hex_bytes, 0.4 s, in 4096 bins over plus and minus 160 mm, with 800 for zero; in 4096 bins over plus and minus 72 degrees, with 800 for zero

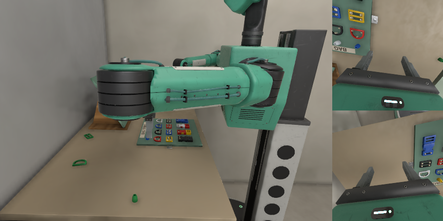R 89 340 1238, 0 100 0, -1 0 -100, 80. L -57 340 737, 0 100 0, 0 0 -100, 80. Base. Camera 453, 1 33 95, 100 -2 0

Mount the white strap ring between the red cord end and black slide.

8008008008008008004627FD8097FA80080080045C800800800
